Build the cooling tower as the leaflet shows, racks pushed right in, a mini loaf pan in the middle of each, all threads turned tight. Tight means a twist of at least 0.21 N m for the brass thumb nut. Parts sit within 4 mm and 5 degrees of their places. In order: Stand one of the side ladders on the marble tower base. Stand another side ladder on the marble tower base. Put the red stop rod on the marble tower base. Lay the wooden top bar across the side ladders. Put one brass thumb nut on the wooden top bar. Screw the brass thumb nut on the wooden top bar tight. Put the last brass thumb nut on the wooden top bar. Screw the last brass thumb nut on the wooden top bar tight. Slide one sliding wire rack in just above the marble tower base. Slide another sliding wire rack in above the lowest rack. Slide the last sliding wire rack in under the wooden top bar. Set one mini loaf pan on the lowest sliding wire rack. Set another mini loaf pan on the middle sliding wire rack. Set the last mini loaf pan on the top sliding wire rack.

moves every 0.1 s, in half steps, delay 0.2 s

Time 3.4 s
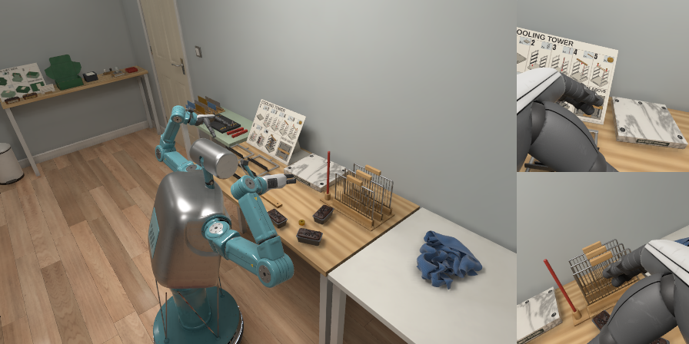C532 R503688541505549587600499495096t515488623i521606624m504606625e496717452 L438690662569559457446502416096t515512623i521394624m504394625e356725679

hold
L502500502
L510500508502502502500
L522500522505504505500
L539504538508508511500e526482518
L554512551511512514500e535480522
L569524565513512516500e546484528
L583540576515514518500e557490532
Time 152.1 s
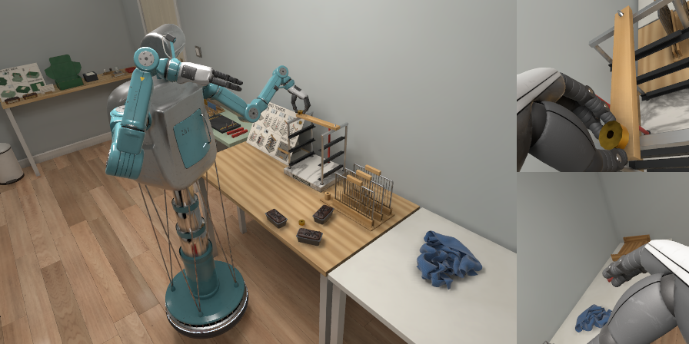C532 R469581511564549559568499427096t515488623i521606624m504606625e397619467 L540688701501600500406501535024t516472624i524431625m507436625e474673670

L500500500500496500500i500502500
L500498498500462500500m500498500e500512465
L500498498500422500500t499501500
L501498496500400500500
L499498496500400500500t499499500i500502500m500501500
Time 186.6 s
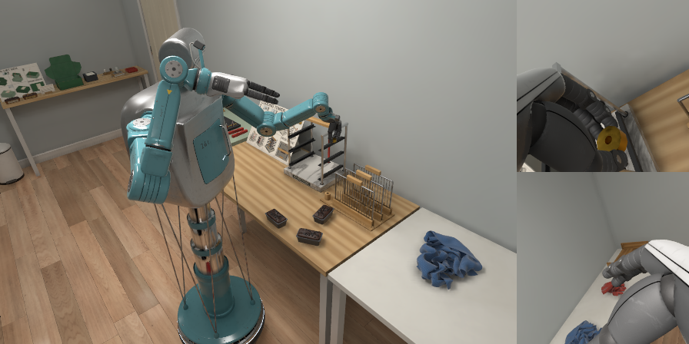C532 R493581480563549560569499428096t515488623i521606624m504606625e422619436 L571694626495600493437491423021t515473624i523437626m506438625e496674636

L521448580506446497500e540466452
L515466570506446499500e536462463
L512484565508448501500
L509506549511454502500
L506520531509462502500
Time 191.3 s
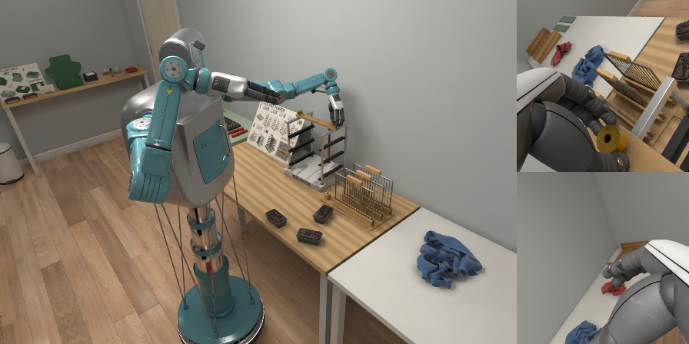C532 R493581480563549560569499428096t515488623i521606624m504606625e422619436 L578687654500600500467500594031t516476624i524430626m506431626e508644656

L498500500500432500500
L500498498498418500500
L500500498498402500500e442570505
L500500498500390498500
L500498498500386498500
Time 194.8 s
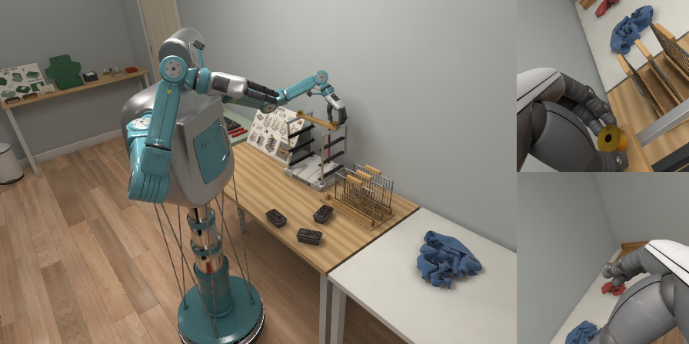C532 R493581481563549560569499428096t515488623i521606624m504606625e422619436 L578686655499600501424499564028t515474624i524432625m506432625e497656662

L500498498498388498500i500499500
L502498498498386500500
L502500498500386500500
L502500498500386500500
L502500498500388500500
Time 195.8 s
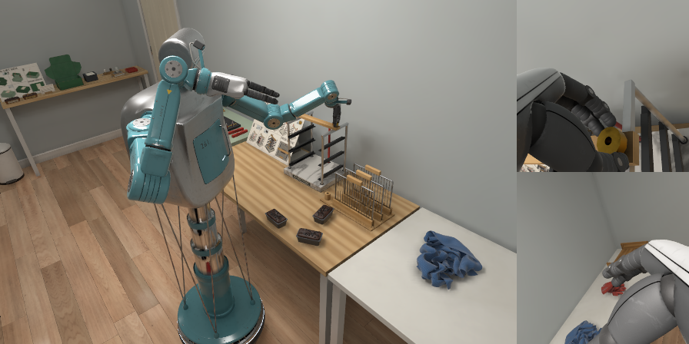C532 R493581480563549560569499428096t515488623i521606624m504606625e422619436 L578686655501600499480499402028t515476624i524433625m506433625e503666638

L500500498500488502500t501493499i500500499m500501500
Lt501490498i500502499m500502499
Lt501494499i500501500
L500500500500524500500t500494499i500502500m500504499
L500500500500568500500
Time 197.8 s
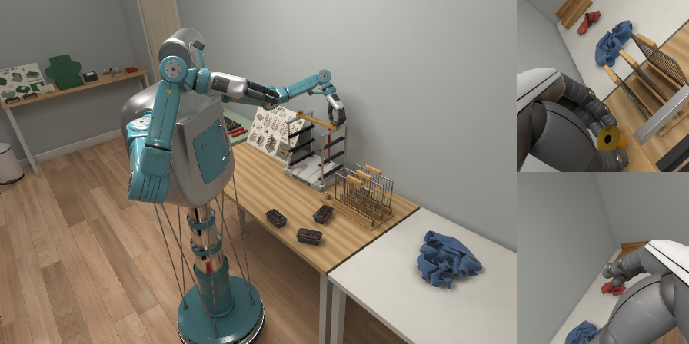C532 R493581480563549560569499428096t515488623i521606624m504606625e422619436 L578687654500600500448500586024t516473624i523434625m507435625e500652662

L498500500500446500500
L496498501500424500500e438568528
L500498500498406500500m500499500
L502502498498392500500t499500500i500499500m500498500
L500500498500388500500e458552493
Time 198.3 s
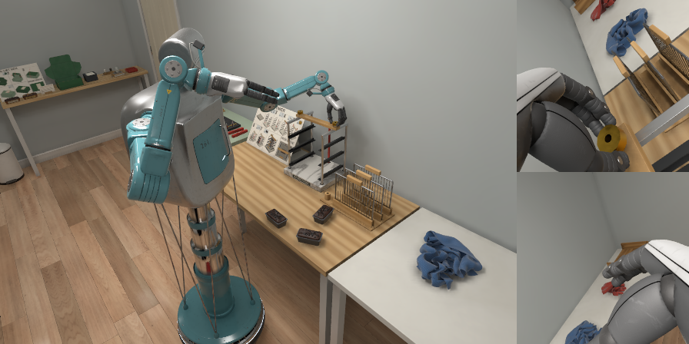C532 R493581481563549560569499428096t515488623i521606624m504606625e422619436 L578686655500600501426499568028t516475624i523432625m507433625e497655663

L500498498500388498500
L502498498498386498500i500499500
L502500498498386500500
L502500498500386500500
L502500498502386500500
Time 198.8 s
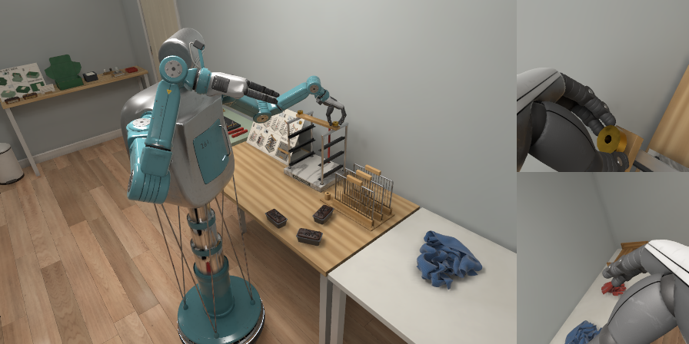C532 R493581480563549560569499428096t515488623i521606624m504606625e422619436 L578686655500600499404500472029t515475624i523431625m507431625e489667660

L502500498500386502500
L502498500500386502500i500503500m500504500
L502498500500386502500i500504500m500505500
L500498498502422502500
L499498496502506502500t500497500i500499500m500499500
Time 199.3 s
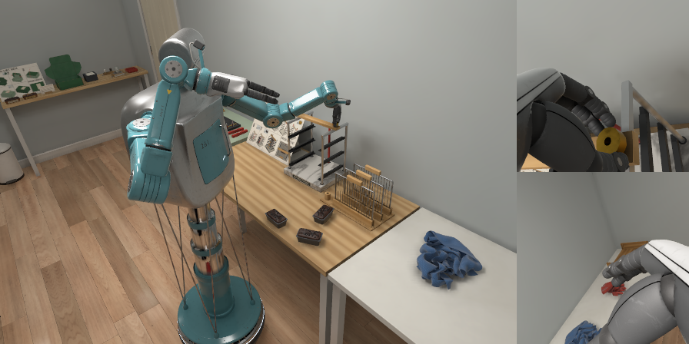C532 R493581480563549560569499428096t515488623i521606624m504606625e422619436 L579687655501600499476499403028t515476624i523432625m507433625e502666641

L498500498500578502500t501493499i500500499m500501499
L498500500500610502500t501492498i500501499
L500500500500614500500t501492498m500503498e436528583
L500500500500614500500i500502500m500504498
L500500500500614500500t498494499
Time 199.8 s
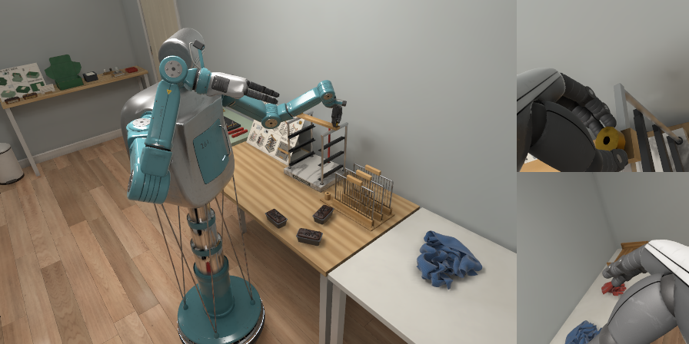C532 R493581480563549560569499428096t515488623i521606624m504606625e422619436 L578687654500600500444500417023t516472624i523434624m507434625e500667643

L500500502498614500500t498493498i500502500m500504499
L500500502498614500500
L502500502498614500500t498492498m500505499
L503500504498614500500
L503498504498614500500t497492499
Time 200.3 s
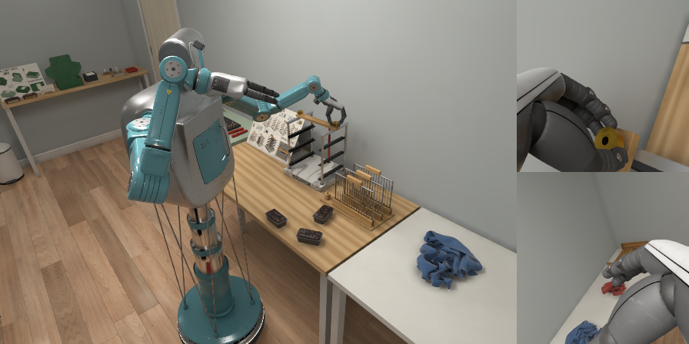C532 R493581480563549560569499428096t515488623i521606624m504606625e422619436 L578687654499600501400499506021t517471624i524436624m507434624e489666661

L503498504498608498500t498495499m500503499
L505500503498592498500t500499500i500501500m500501500
L505500503498580500500t500501500i500499500m500499500
L504500501500556500500i500498500m500498500
L502498500500502500500t498500499
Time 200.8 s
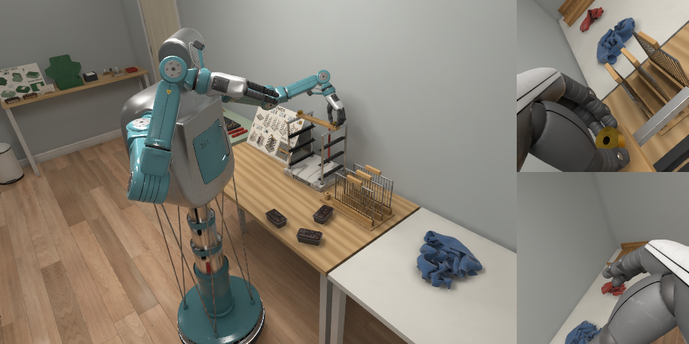C532 R493581480563549560569499428096t515488623i521606624m504606625e422619436 L578687654500600501446500584022t519473624i524436625m507435625e499652663

L500498500500454500500
L498498500498428500500e439560532
L500498500498410500500
L500500498498394500500
L500500498500388498500e453552500
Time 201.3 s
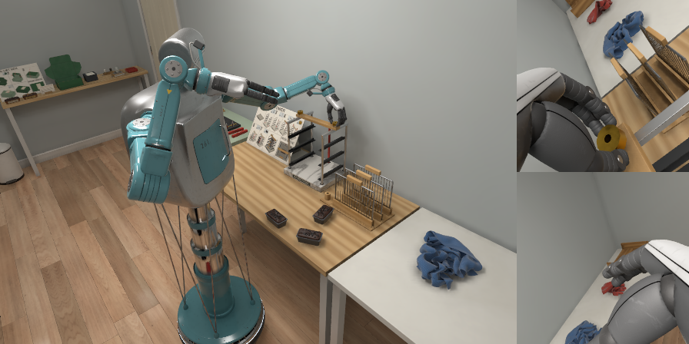C532 R493581481563549560569499428096t515488623i521606624m504606625e422619436 L578687655499600501429499570025t517474623i524433625m507433625e498653664

L500500498500388498500
L502500498498386498500
L502500498498386500500
L502500498500386500500
L504498497500386500500t501499500
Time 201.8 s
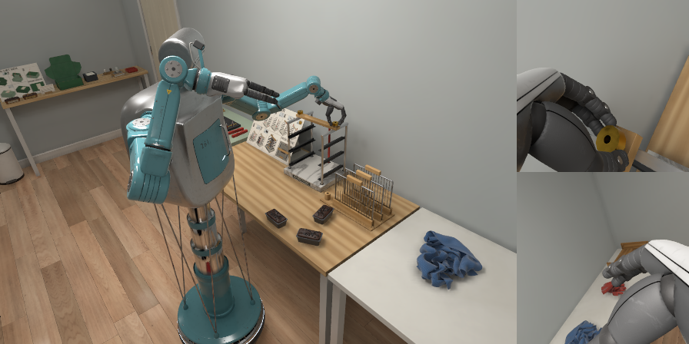C532 R493581480563549560569499428096t515488623i521606624m504606625e422619436 L578687655500600500403500476026t516474623i524433625m507433625e488665663

L504498497500386502500
L502498498500386502500t499502501i500501501m500502501
L502500498500386502500t499499500i500499500m499500500
L500500498500398502500t499494499i500501500m499502499
L499498496502438502500t500489498i499504499m499505498
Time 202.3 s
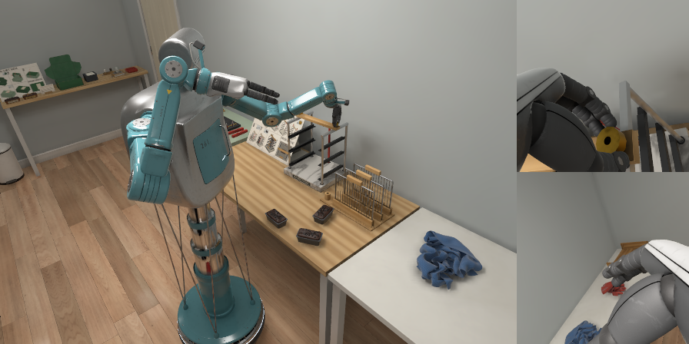C532 R493581480563549560569499428096t515488623i521606624m504606625e422619436 L578687655501600499472499404027t516476624i524434625m507433625e502665644

L499496496502478502500t500490498
L498498498m500505499
L498498500m500506498
L500498500500510500500t501492498
L502500500500550500500i500503499
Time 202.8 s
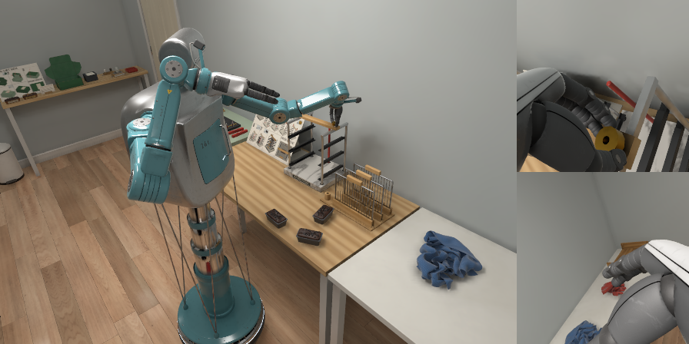C532 R493581480563549560569499428096t515488623i521606624m504606625e422619436 L578687654500600500510500400022t515472624i523435625m506434625e510658633

L500500500500592500500
L498500500500610500500t500495499i500501500m500504499e434544585
L498500500500614502500t499494499i500501500
L500500500500614502500t499493499i500502500m500504499
L500500500498614500500t498492498i500503499m500505498
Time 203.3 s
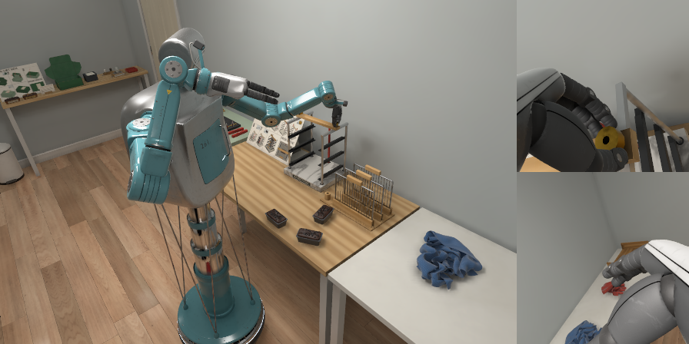C532 R493581480563549560569499428096t515488623i521606624m504606625e422619436 L578687654500600500447500415022t517472624i524436625m506435625e501666644

L500500500498614500500
L500500502498614500500t498491498i499503499m500506498
L500500502498614498500
L502500502498612498500
L502500502498612500500
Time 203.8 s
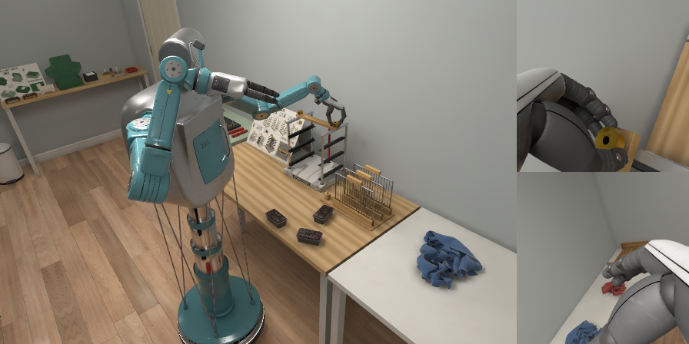C532 R493581480563549560569499428096t515488623i521606624m504606625e422619436 L578687654499600501400499503021t516472624i524436624m506435625e488665663

L503500504498610500500t499493499i500502500m500504499
L503500504498596498500t500498500i500501500m500501500
L504500501498580498500t500501500i500499500m500499500
L502500502500564500500t499501500i500499500m500498500
L502500500500514500500t498502500i500498500m500497500
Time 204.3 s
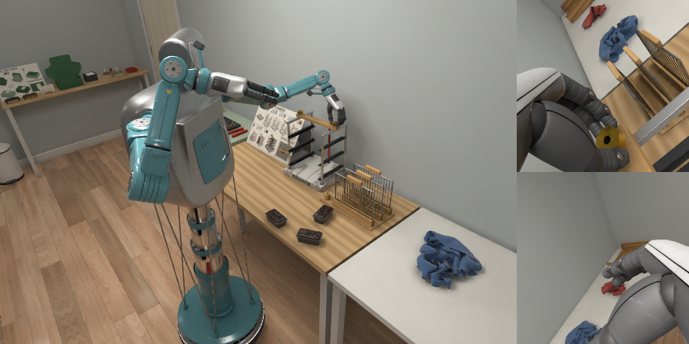C532 R493581480563549560569499428096t515488623i521606624m504606625e422619436 L578687654500600500444500583022t518473625i524436625m506435625e498652664

L502500500500460500500
L498500500498432500500
L498498500498414500500t499500499e433556533
L500498500500396500500
L500500498498388500500
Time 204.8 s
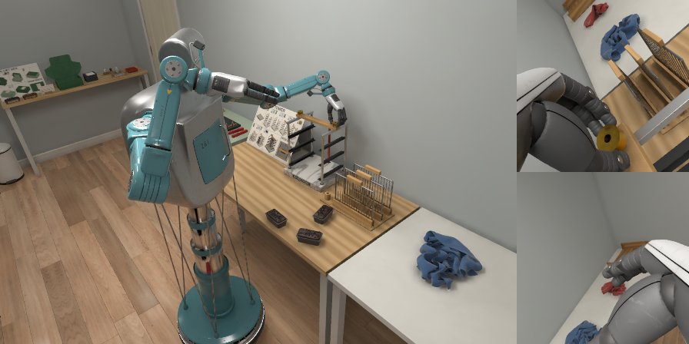C532 R493581480563549560569499428096t515488623i521606624m504606625e422619436 L578687655500600500431499573027t517475625i524433625m506432625e498652665

L499500496498388498500e472540491
L501500496498388498500
L502500498500386500500i500499500
L502500500500386500500m500499500
L502498498500386500500
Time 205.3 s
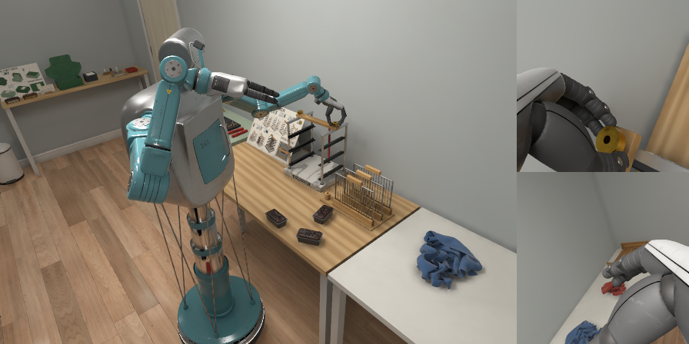C532 R493581480563549560569499428096t515488623i521606624m504606625e422619436 L578687655500600500402500480028t516475624i524433625m506432625e488663665

L502500498500386500500t500500501i500499500
L502500498500386502500t499499500i500501500m501502500
L502500498500386502500t499496500i500503500m501504500
L500498498500396502500t499500500m500504500
L499498496502470502500t500497500i500499500m499500500
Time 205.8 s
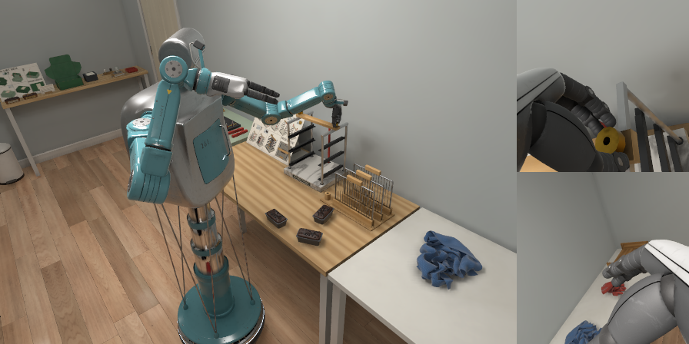C532 R493581480563549560569499428096t515488623i521606624m504606625e422619436 L578687655501600499458500409029t515476624i524432625m506431625e501665647

L500498498502556502500t501494499i500500499m500501499
L498500500500602502500t501490498i500502499m500503498
L496500501500614502500
L500500498500616502500t499492498i500503500m500504499
L500500500500614500500t499492498
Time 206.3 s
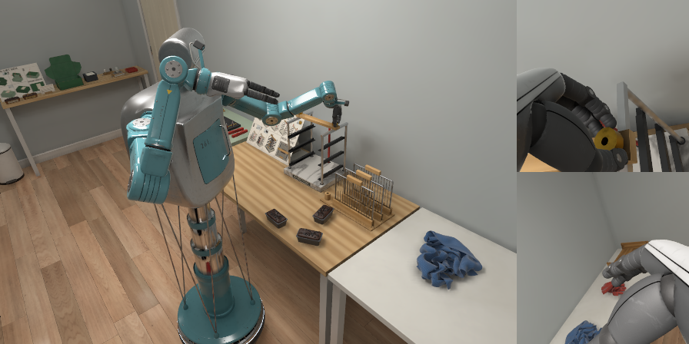C532 R493581480563549560569499428096t515488623i521606624m504606625e422619436 L578687654500600500452500413022t516472624i524435624m506434625e501665645

L500500502498614500500m500505499
L500500502498614500500
L502500502498614500500t498492498
L502500502498614500500
L503500504498614500500m500504499
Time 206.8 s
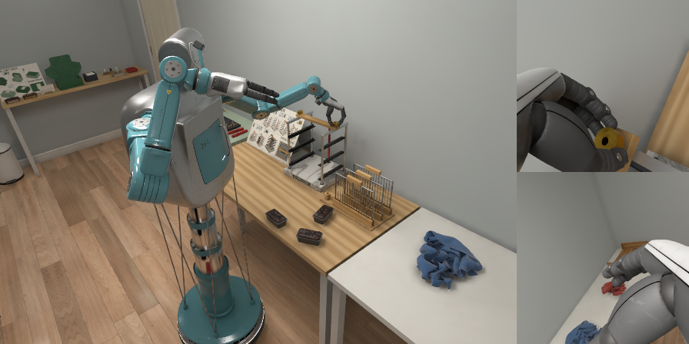C532 R493581480563549560569499428096t515488623i521606624m504606625e422619436 L578687654500600501401500488021t517472624i524436624m506434625e488664664

L503500504498612498500t498493498m500503499
L505500503498600498500t499497500i500501500m500501500
L505500503500584498500t500501500i500499500m500499500
L505500503500572500500t499501500i500499500
L504500501498526500500t499502500i500498500m500498500
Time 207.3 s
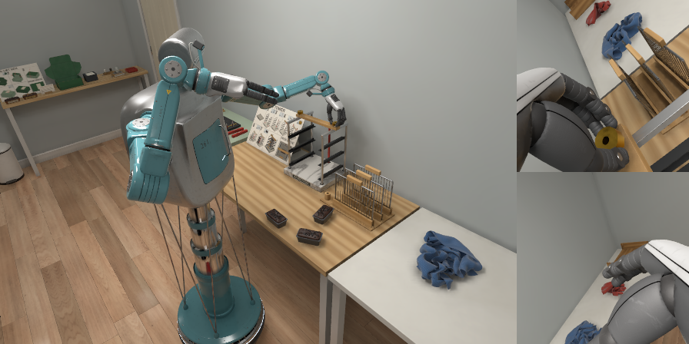C532 R493581480563549560569499428096t515488623i521606624m504606625e422619436 L578687654500600500441500581022t518472624i524436625m507434625e497652665

L502498498498470500500m500498500
L498498500500436500500
L496498501500416500500e432554539
L500498498498400500500
L501500496498390500500
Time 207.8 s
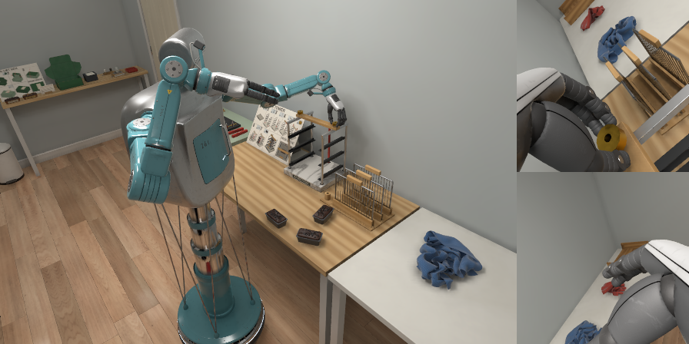C532 R493581481563549560569499428096t515488623i521606624m504606625e422619436 L578687655500600501434499575027t517475624i524433625m507432625e498651665

L500500498498388498500e467538500
L500500498498386498500
L502500498500386500500
L502500498500386500500t499500500i500499500
L502500498500386500500
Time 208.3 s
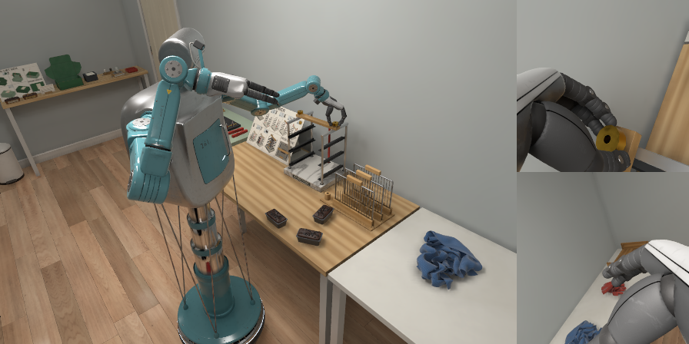C532 R493581480563549560569499428096t515488623i521606624m504606625e422619436 L578687655500600500400500494027t517475624i524433625m507432625e487662667

L502500498500386500500
L502498498500386502500t498499500i500499501
L500498498500386502500t499499500i500498501
L500498500500388502500t500494499i499501500m500502500
L500498498500420502500t501490498i499503499m500503499e554458427
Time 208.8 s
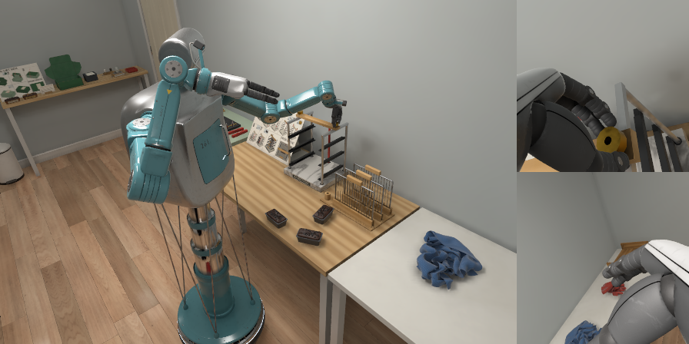C532 R493581480563549560569499428096t515488623i521606624m504606625e422619436 L578687655501600499464499407029t515476625i524432625m507432625e500664649

L499500496500464502500t501488498i499505499m500505499
Lt501491498
Lt501492498i500503499m499506498
Lt501492498i500504499m499507498
hold
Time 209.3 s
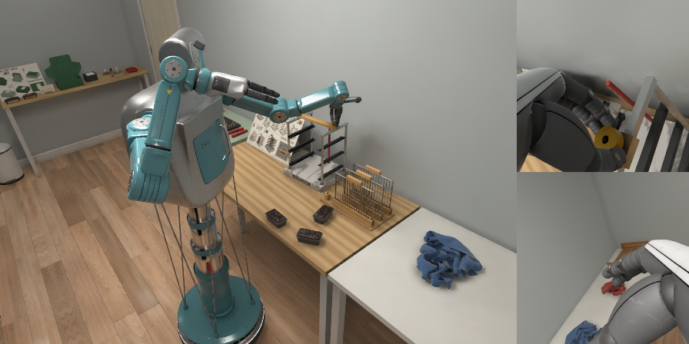C532 R493581480563549560569499428096t515488623i521606624m504606625e422619436 L578687654501600500510500401022t515470624i523434625m507432625e510657635

L500500500500526502500
L500500500500568502500
L498500500500600500500
L498500500500612500500
L500502500500614500500
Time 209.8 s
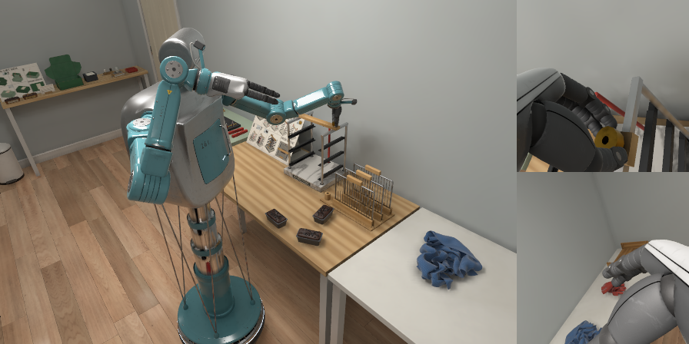C532 R493581480563549560569499428096t515488623i521606624m504606625e422619436 L579687654500600500478500402021t517471624i524436625m506434625e507661639

L500502500500614500500t498491498i500502500m500504499
L500500500500614498500
L500502502498614498500
L500502502498614500500
L503500504498614500500
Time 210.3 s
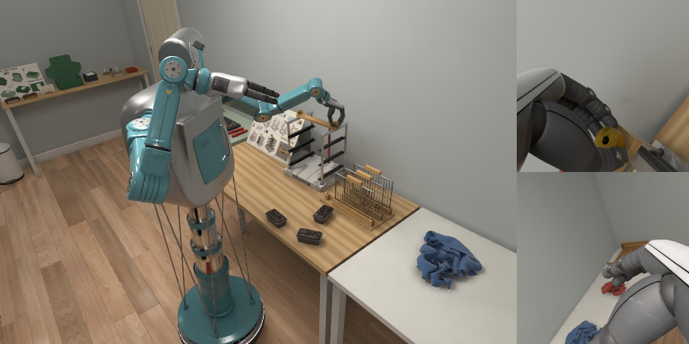C532 R493581480563549560569499428096t515488623i521606624m504606625e422619436 L578687654500600501409500460021t517471624i524436625m506434625e490666659

L505502503498614500500t497491497
L505502503498614498500
L505500503498604498500t498495499i500501500m500502500
L504500501500588498500t500499500i500499500m500499500
L504502501500578498500t500501500
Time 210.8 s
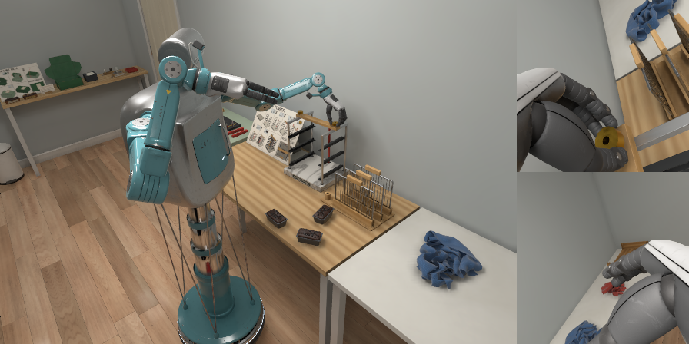C532 R493581480563549560569499428096t515488623i521606624m504606625e422619436 L578687654499600501419499559021t517471624i524436625m506434625e492656667

L504500501500548500500t499501500i500498500m500498500
L504500499500490500500t499501500i500498500m500497500
L502500498500446500500t498501500i500498500m500498500
L498500498498424500500
L498498500498406500500e431552535
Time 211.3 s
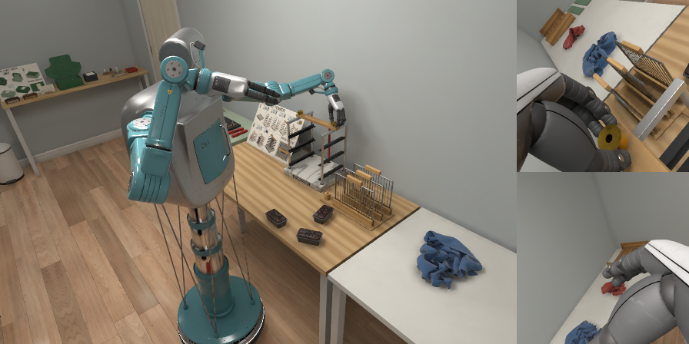C532 R494581480563549560569499428096t515488623i521606624m504606625e422619436 L579687655500600501449499586027t518475625i524433625m506432625e503647662

L500500498498394500500
L501500496498388498500
L502498498500388498500t500501500i500499500
L502498498500386500500
L502500498500386500500t499501500e529530446
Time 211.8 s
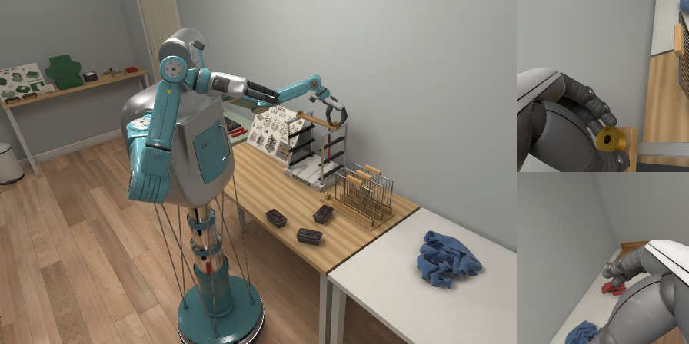C532 R493581480563549560569499428096t515488623i521606624m504606625e422619436 L578687655500600500401500513028t517475625i524432625m506431625e488659669

L502500498500386500500
L502500498500386500500t499500500
L500500500500386500500
L500500500500386502500t499495500i500504500m501504500
L500500498500386502500t500496499i499501500m501501500
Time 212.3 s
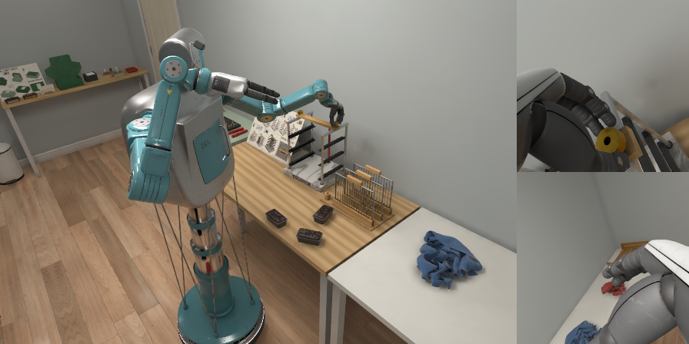C532 R493581480563549560569499428096t515488623i521606624m504606625e422619436 L578687655500600499431500428029t516476625i524431625m506431625e495665655

L501498496500422502500t501492498i499502499m500502499
L499498496502506502500t501489497i499502499m500502499
L498500500502578502500t501492498m500504498
L496500503500608502500t500494499i500503500m500505498
L498500500500614502500t499494499m500505499
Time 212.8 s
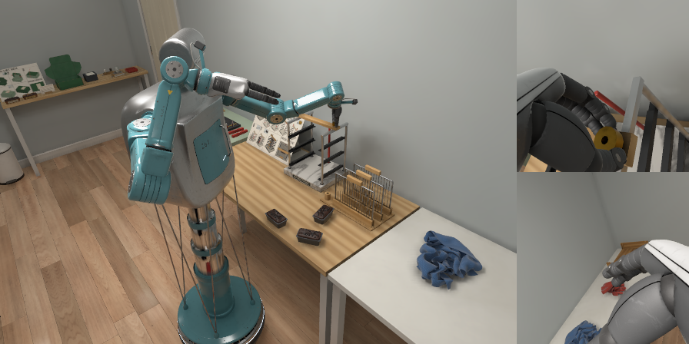C532 R494581480563549560569499428096t515488623i521606624m504606625e422619436 L579687654500600500482500402022t516470623i523434624m506432625e507661640

L502500500500616500500
L502500500500616500500t498493499m500506499
L500500500498616500500t498492498
L500502502498614500500t498491498i500502500
L501502504498614500500e494470534
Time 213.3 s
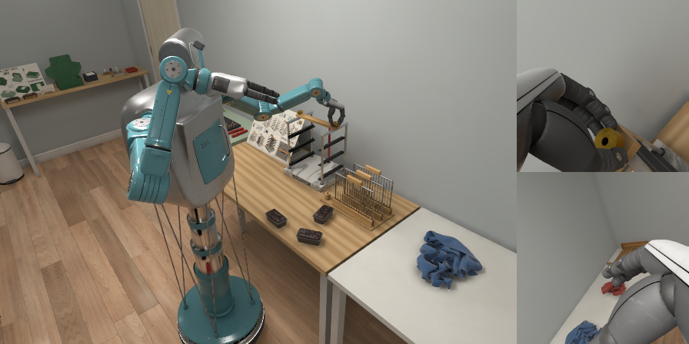C532 R493581480563549560569499428096t515488623i521606624m504606625e422619436 L578687654500600501406500465021t517471624i523436625m506434625e491665660

L503500504498614500500
L503500504498614498500
L503500504498608498500t498495499i500501500m500503499
L505502503500594498500t499499500i500500499m500501500
L506502501500580498500t499501500i500499500m500499500
